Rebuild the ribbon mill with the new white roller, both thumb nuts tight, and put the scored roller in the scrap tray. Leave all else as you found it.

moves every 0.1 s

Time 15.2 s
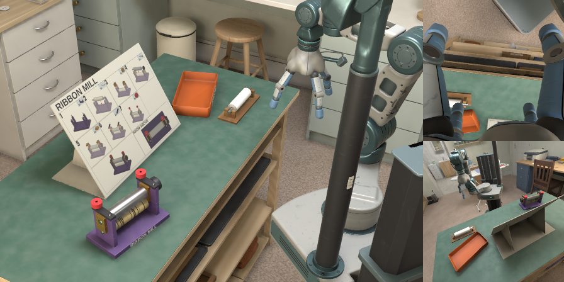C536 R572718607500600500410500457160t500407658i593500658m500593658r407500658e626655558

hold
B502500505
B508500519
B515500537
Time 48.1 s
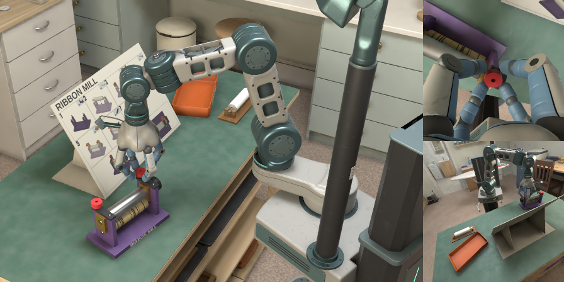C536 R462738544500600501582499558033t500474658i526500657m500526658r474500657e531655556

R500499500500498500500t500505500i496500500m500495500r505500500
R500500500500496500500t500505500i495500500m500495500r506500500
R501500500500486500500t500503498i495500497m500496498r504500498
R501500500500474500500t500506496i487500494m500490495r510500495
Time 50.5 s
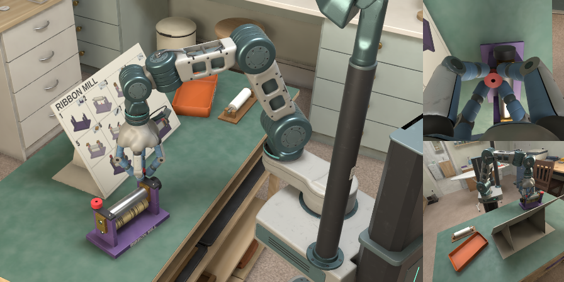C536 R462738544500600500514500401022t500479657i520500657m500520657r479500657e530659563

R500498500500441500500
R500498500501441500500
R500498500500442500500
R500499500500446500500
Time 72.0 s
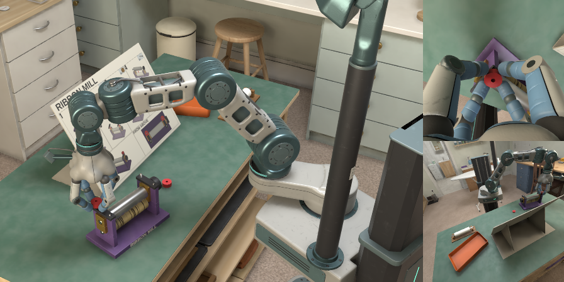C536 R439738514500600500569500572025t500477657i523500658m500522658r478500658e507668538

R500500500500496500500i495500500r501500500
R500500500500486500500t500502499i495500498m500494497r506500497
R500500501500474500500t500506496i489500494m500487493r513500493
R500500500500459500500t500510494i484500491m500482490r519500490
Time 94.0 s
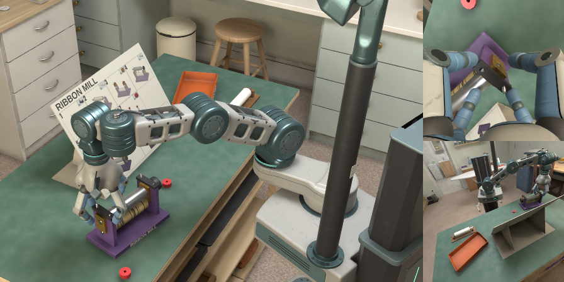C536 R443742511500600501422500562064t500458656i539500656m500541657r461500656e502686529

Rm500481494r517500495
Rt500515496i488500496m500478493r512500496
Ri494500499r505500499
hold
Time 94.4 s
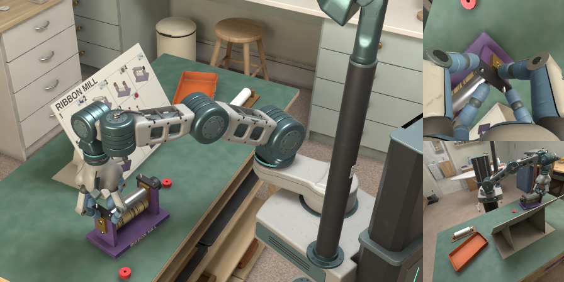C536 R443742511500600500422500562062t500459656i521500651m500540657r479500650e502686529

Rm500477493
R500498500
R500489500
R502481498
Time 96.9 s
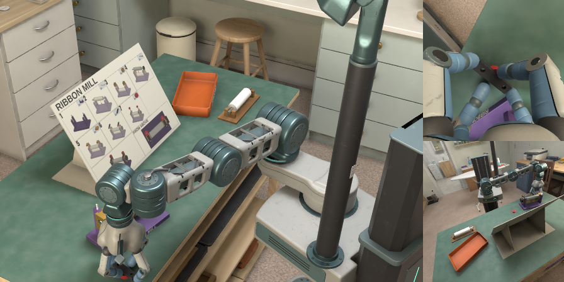C536 R458765485500600500422500562066t500458656i521500651m500543657r479500651e510708517

R500478501t500482500i528500505m500517500r473500505
R501464502t500481501i535500506m500518500r466500506
R501453505t500487501i531500505m500513500r470500505
R502447511i518500502r482500502
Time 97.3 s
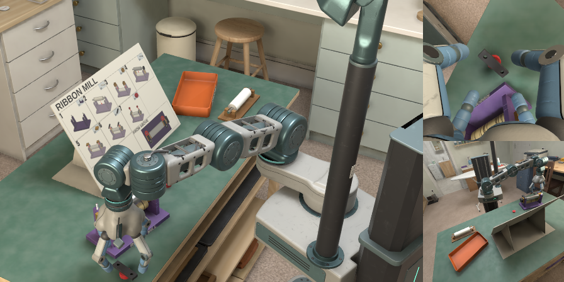C536 R458751486500600500422500562101t500439657i552500657m500559658r448500657e511694519

R503449519i509500501r491500501
R506461532i504500500
R508474545
R509487553i501500500
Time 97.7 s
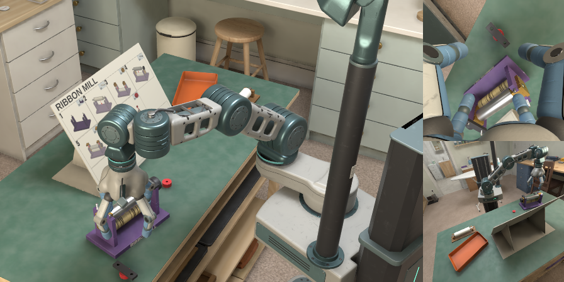C536 R460734499500600500422500562103t500438658i561500658m500561657r440500658e515678529

R510495555r499500500
R511500556
R511500556
R510501555
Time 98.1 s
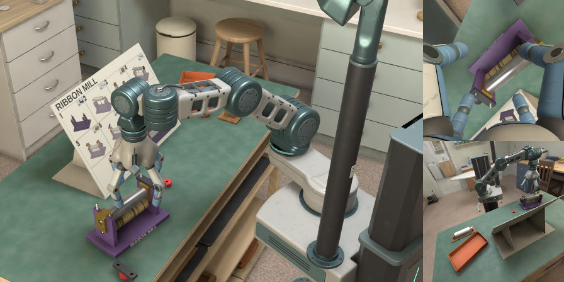C536 R464732522499600500422500562104t500438658i561500658m500561657r439500658e522676545

R509502552
R507506540
R505510525
R502508511
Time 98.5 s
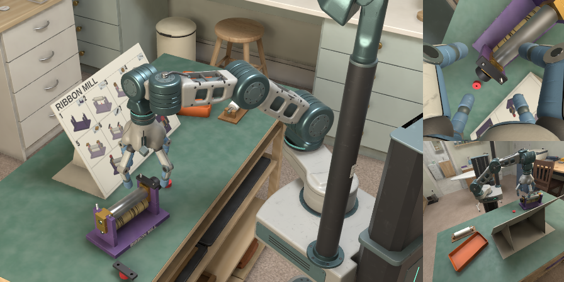C536 R467734539500600500422500562104t500438658i561500658m500561657r439500658e527679554

R501503504
hold
hold
R500508499t500506500i494500500m500494500r506500500
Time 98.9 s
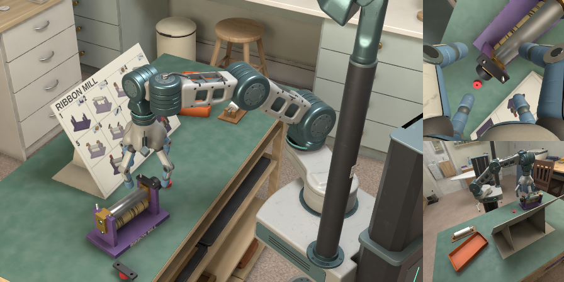C536 R467735540500600500422500562104t500438658i561500658m500561657r439500658e527679555

R500515500t500512500i488500500m500488500r512500500
R500517500t500512500i488500500m500488500r512500500
R501514500t500512500i488500500m500488500r512500500
R501508500t500512500i488500500m500488500r512500500
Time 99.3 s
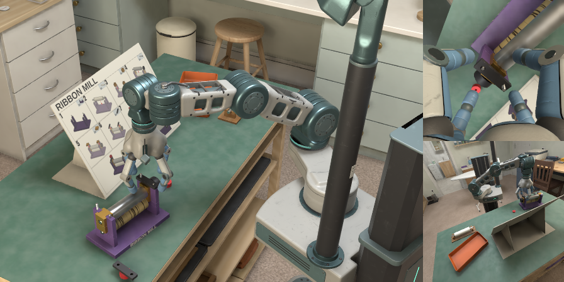C536 R467742540500600500422500562078t500452658i549500658m500549658r451500658e527685554

R500502500t500511500i488500500m500488500r512500500
Rt500504499i492500499m500493499r507500499
Rt500508497i487500496m500487496r512500496
Rt500514495i483500494m500478492r518500493
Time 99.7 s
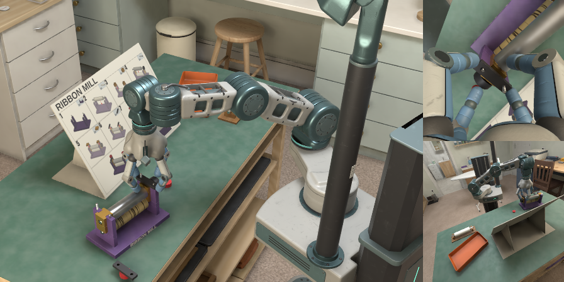C536 R467742540500600500422500563064t500459657i537500657m500542658r463500657e527686554

R500498500i483500493r517500493
R500490500t500516495i487500495m500477492r514500495
R501481503i493500498r507500498
R506481515i497500500r502500500
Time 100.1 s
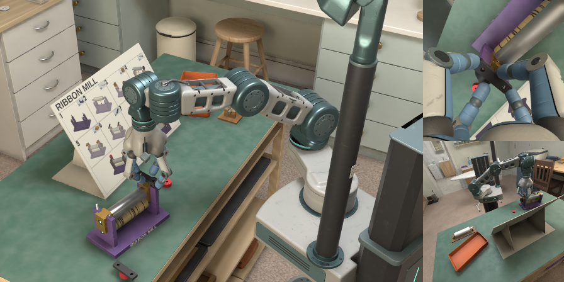C536 R467738541500600500422500562062t500460657i520500650m500541657r481500650e527682555

R511486530t500515496i500500501
R516494543
R518502547
R516517543t500514496i501500500m500478493r499500501
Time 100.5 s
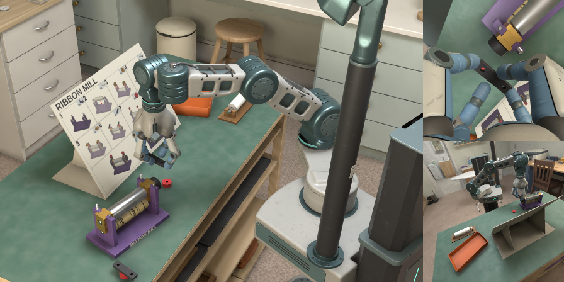C536 R473735557500600500422500562062t500460657i519500651m500541657r481500651e534679563

R513532536i502500500m500479493r498500501
R509545524t500513497i502500501m500480494
R506549515i502500501r498500501
R503545507t500514496m500479493r499500500
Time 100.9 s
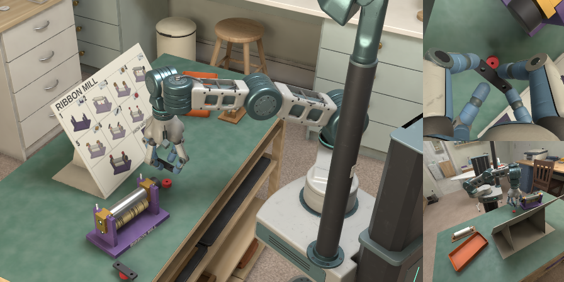C536 R477752568500600500422500562062t500460657i521500652m500541657r479500652e538696566

R501538503e506537499
R501527501t500513496m500480494r499500500e505528499
R501516501
R500507500
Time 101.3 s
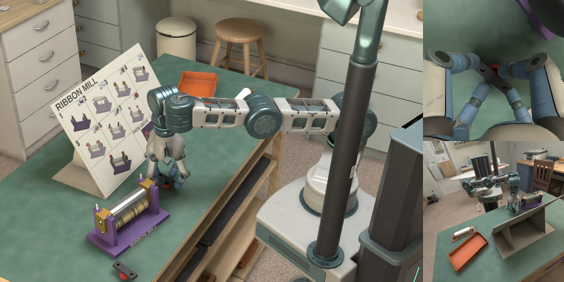C536 R477765569500600500422500562062t500460657i522500652m500541657r478500652e539708566

R500503500
R500501500
hold
Rt500510497m500484495
Rt500503499m500494499
R500500500t500499500i501500500m500501500r499500500
R500499500t500497500i503500500m500503500r497500500
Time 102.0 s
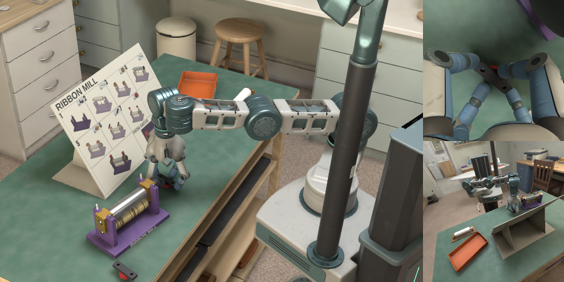C536 R477765569500600500422500562064t500459657i522500652m500542658r478500652e539709566

R500497500t500495500i506500501m500505500r494500501
R500489500t500488500i521500504m500511500r480500504
R500479500t500492501i522500505m500507500r478500505
R499466498t500497501i519500504m500503500r481500504
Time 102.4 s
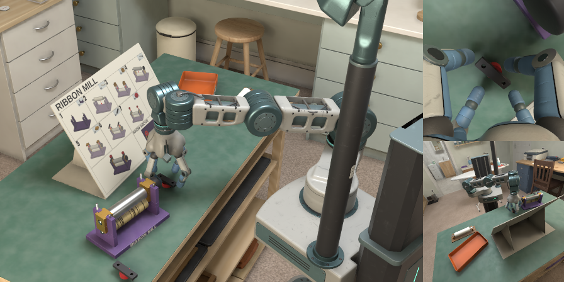C536 R477760569500600500422500563083t500449657i538500656m500551658r462500655e539704566

R498456494t500501500i511500502m500499500r489500502
R495451487
R492452480500497500500i503500500
R488464469500482500500r498500500
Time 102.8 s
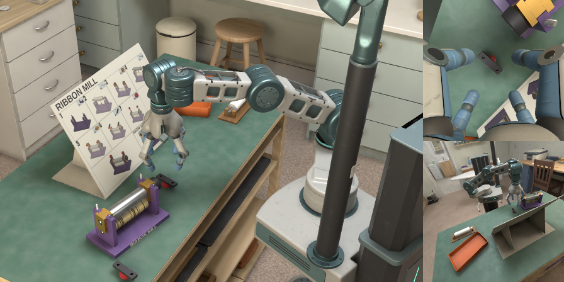C536 R475741564500600500421500561081t500450657i549500657m500550658r452500657e538685566

R485477460500464500500
R483488455500454500500
R483496456500453500500
R487504466500466500500
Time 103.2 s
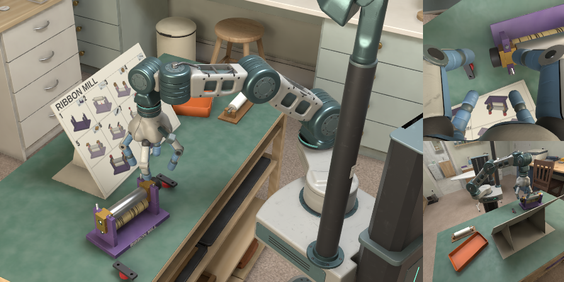C536 R469735546500600500400500506081t500450657i550500657m500550658r450500657e534678561

R492509478500482500500
R496507490
R499502497499499501500
R500500500
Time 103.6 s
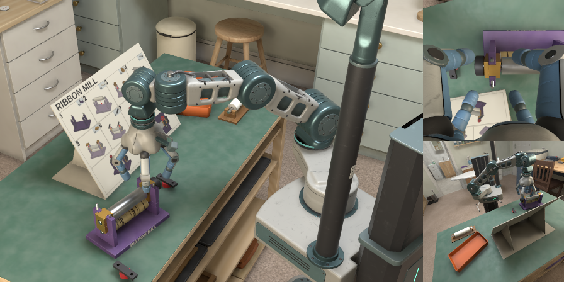C536 R466737540500600500401500490081t500450657i550500657m500550658r450500657e531681558

hold
hold
hold
Re505499506
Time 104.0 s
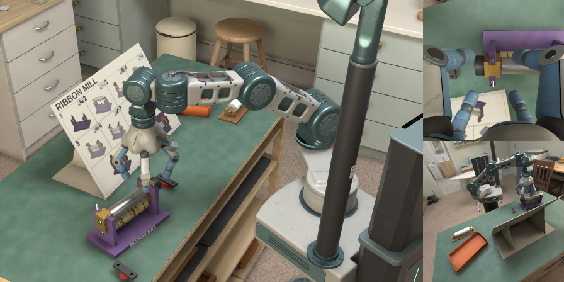C536 R467737540500600500401500490081t500450657i550500657m500550658r450500657e532681558

hold
Re506500509
hold
R500499501e503500509
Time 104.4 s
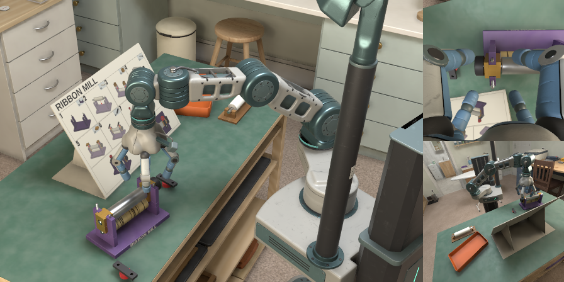C536 R467737540500600501401500490081t500450657i550500657m500550658r450500657e534680561

Re501500509
Re499498509
Re499493508
Re498481510
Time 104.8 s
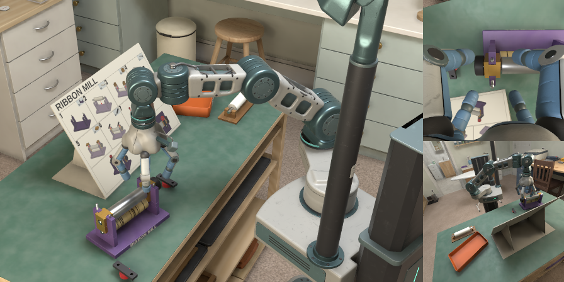C536 R466737540500600501401500490081t500450657i550500657m500550658r450500657e534678564

Re501478507
Re499477504
Re499476503
R500501500t500506500i494500500m500494500r505500500
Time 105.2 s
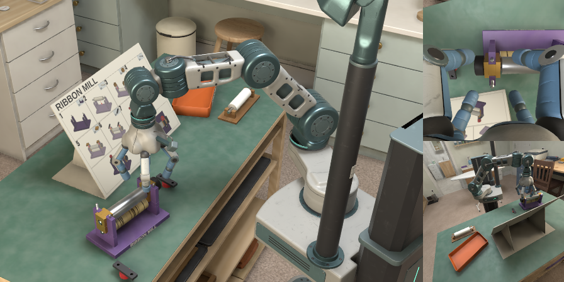C536 R466737540500600500401500490081t500450657i550500657m500550658r450500657e534669566

R501507500t500512500i488500500m500488500r512500500
R501513501t500512500i488500500m500488500
R500515501t500512500i488500500m500487500r512500500
R500514501t500512500i488500500m500487500r511500500
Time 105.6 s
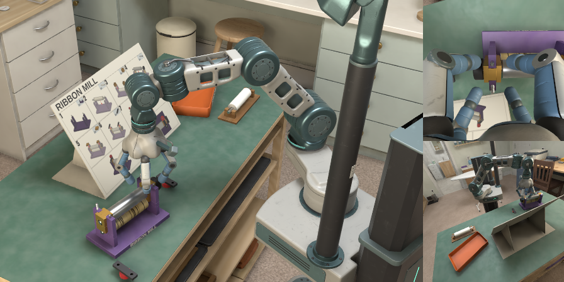C536 R466742540500600500401500490055t500463657i537500657m500538658r462500657e533668566

R500508500t500512500i488500500m500487500r511500500e497492500
Rt500505500i495500500m500494500r510500500
Rt500498500m500499499r504500500
Rt500504498i496500498m500495497r503500498
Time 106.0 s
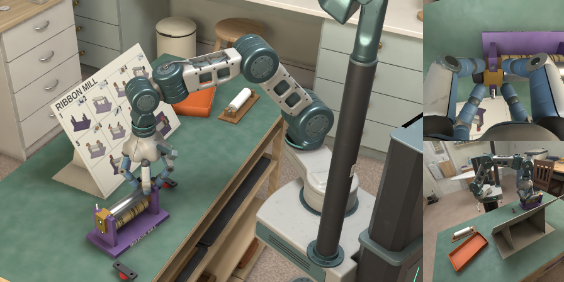C536 R467744540500600500401500490041t500470658i530500658m500530658r470500658e533666566

Rt500508497i491500497m500489496r507500497
R500498500t500509497i490500496
R500489500r509500497
R502479501i492500497r508500497
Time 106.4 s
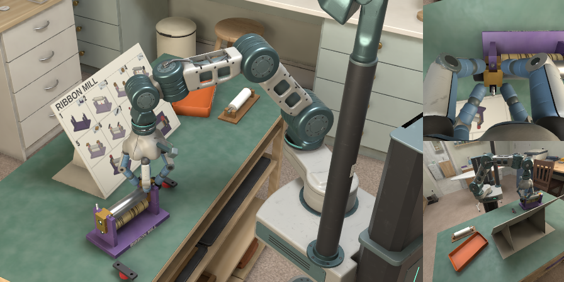C536 R467741540500600500401500490038t500471657i528500657m500529658r471500657e533666566

R509471505i491500496m500489496r509500496
R519472511i492500497m500490497r508500497
R530491518i491500497m500490496
R537516522t500508497i490500496m500488495r510500496
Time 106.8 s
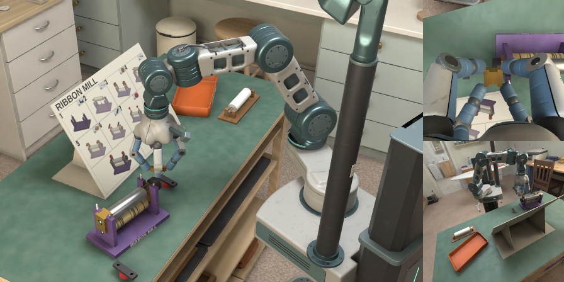C536 R476735546499600500401499490038t500471657i528500657m500529658r471500657e542661569

R539531523500499499500t500509497i489500496m500487495r511500496
R536537521i488500496
R529542517m500487495
R521546513
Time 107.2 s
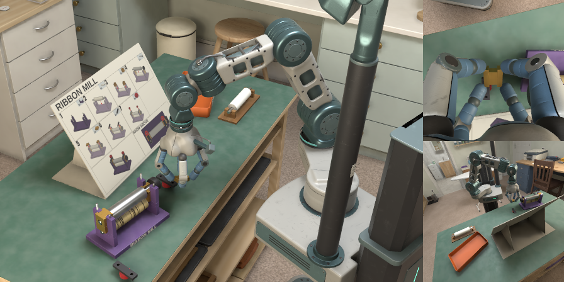C536 R490752554500600500401500489038t500471657i528500657m500528658r471500657e553659574

R513545508i488499495
R507539504
R503527501
R501517500e496508498
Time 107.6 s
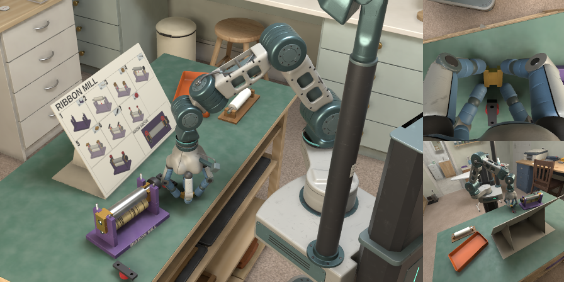C536 R492766556500600500401500489038t500471657i528500657m500528658r471500657e550662573

R500508500
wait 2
Rt500507498i491499497m500490497r509499497
Rt500502499i497500499m500497499r503500499
R500500500t500499500i501500500m500501500r499500500
R500497500t500497500i503500500m500503500r497500500
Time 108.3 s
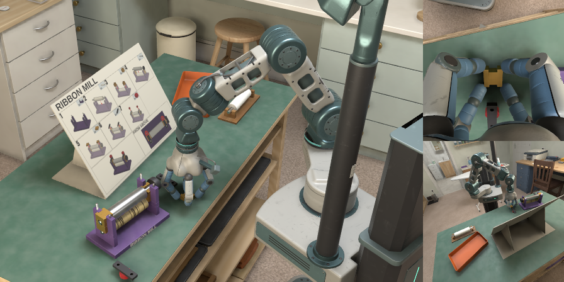C536 R492767556500600500401500489041t500470658i529500658m500530658r469500657e550663573

R500489500t500495500i505500500m500505500r495500500
R499478500t500483499i517500499m500518499r483500499
R498463499t500482500i519500500m500519500r482500500
R497452498
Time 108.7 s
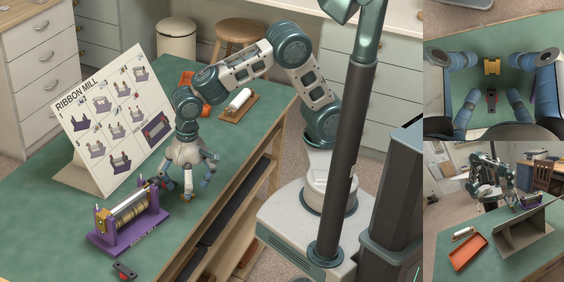C536 R492755555500600500401500489074t500453658i545500657m500546658r454500657e554660574

R494447494
R488448489
R478456481
R469468473
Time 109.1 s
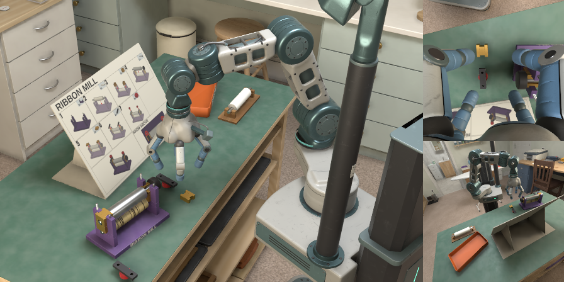C536 R485735549500600500401500489081t500450658i550500658m500550658r450500657e554657574

R462484466
R458496462
R456502461e453520475
R456503461
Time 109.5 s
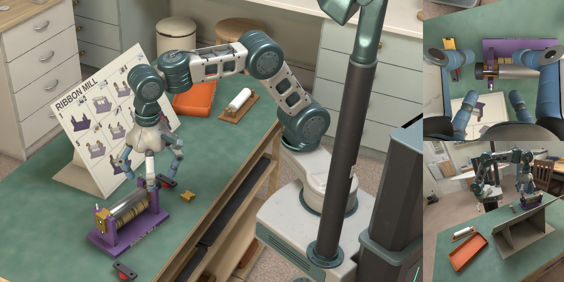C536 R468733534501600500401501489081t500450658i550500658m500550658r450500657e535663565

R457503462
R457503461
R458503462
R461504464
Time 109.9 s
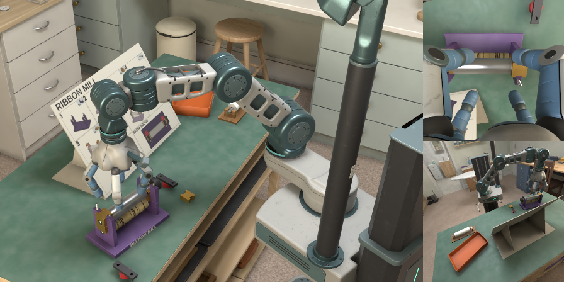C536 R450734517501600500401501489081t500450658i550500658m500550658r450500657e516672552

R470508472
R480511482
R490507492
hold
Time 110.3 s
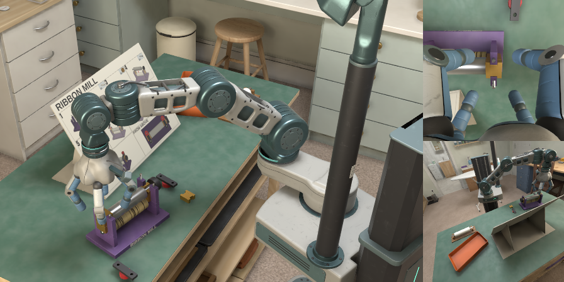C536 R443737510501600500401501489081t500450658i550500658m500550658r450500657e507677543

R500500500500501501500
hold
hold
R500508500t500506500i494500500m500493500r506500500
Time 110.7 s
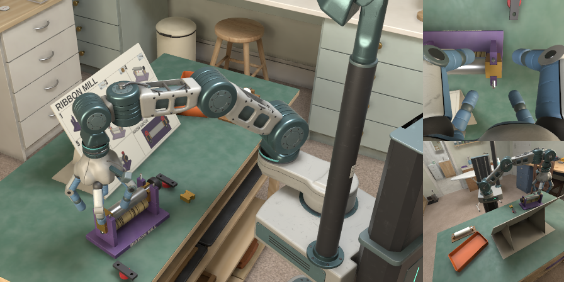C536 R443737510500600500401500490081t500450658i550500658m500550658r450500657e507677543

R500515501t500512500i488500500m500487500r512500500
R500517501t500512500i488500500m500487500r512500500
R500514500t500513500i488500500m500487500r512500500
R501508500t500513500i488500500m500487500r512500500
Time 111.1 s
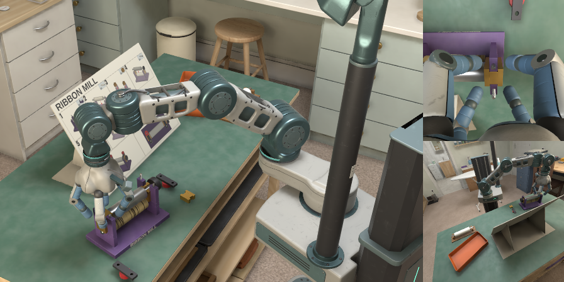C536 R443744511500600500401500490050t500466658i536500658m500535658r464500657e507678543

Rt500512500i488500500m500488500r512500500
Rt500506500i495500500m500494500r506500500
R500500500t500500499i499500500m500499499r505500500
Rt500505498i494500498m500492497r504500499
R500498500t500508497i489500496m500488495r508500497
R500490500r508500496
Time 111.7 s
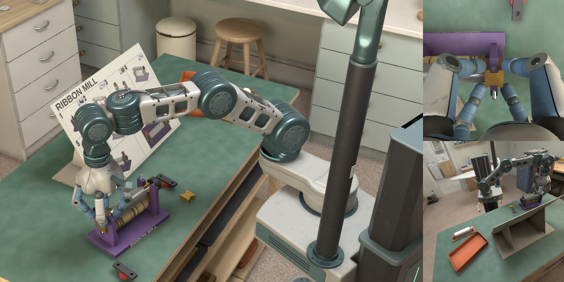C536 R443744511500600500401500490039t500472658i529500658m500530658r471500658e507678544

R499480499
R494473493m500488496e496490489
R488474485t500508497i490500496r508500497
R480491474t500509497i488500495m500487495r509500496
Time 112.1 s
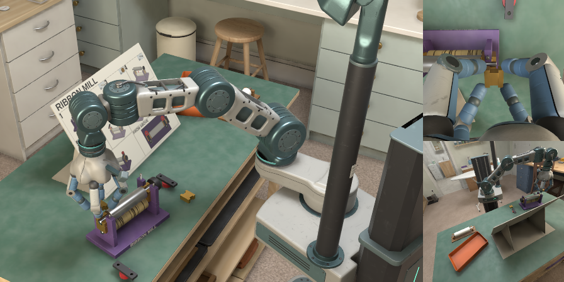C536 R440734508500600500401500490038t500472658i529500658m500529658r472500657e505676540

R475513470t500510496i487500495m500485494r511500496e478508464
R477533472
R484543479
R490548489
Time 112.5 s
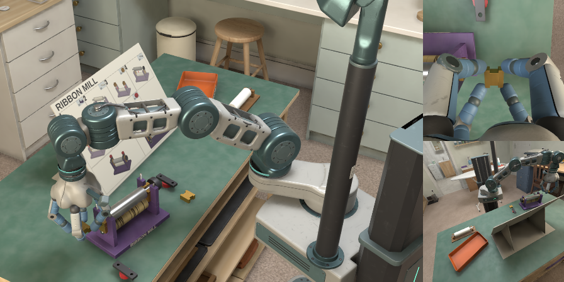C536 R432745496501600500401501490038t500473658i529500658m500529658r472500657e496682527

R493549493
R497544496
R499536499
R500525501
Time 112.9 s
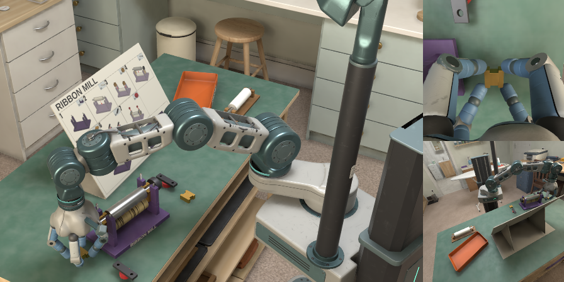C536 R430763494500600500400501490038t500473658i529500658m500529658r472500657e494689526

R500516500
R500507500
hold
hold
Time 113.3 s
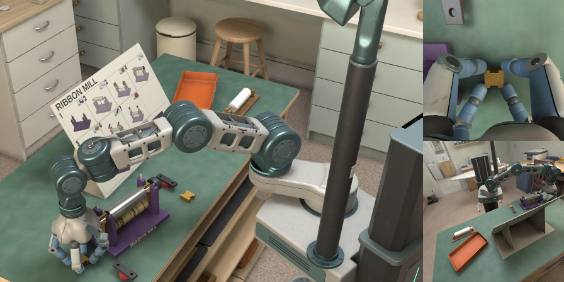C536 R430768494500600500401500490038t500473658i529500658m500529658r472500657e493690526

R500500500500499500500t500505498i493500497m500492497r506500498
Rt500499500i501500500m500499500r501500500
R500499500t500498500i502500500m500502500r498500500
R500496500t500496500i504500500m500504500r496500500
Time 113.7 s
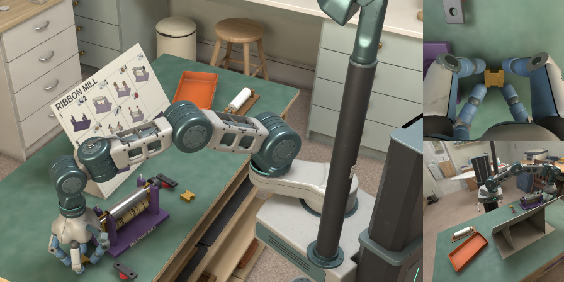C536 R430767494500600500401500489042t500470658i531500658m500531658r470500657e493690526

R500488500t500490500i510500500m500510500r489500500
R501477501t500479500i521500500m500521499r478500500
R502464502t500473500i526500500m500527499r473500500
R503453503m500520499
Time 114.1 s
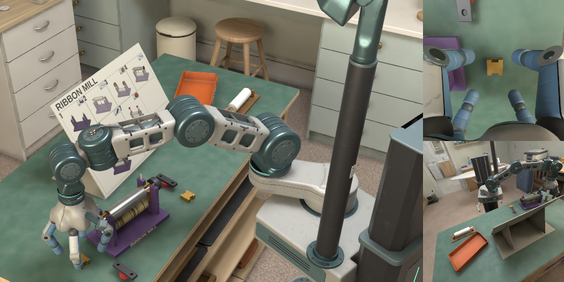C536 R430756495500600500401500489088t500446658i553500658m500553658r447500658e495686526

R506447507i511500499
R510447512
R518455522
R526466531
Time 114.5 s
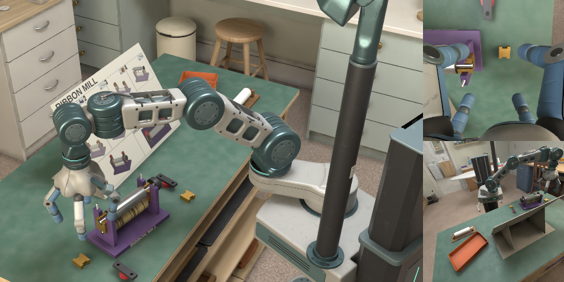C536 R436735502499600500401499489101t500440658i560500657m500560657r440500657e500677530

R533481539
R536493543
R536502543
R534507540
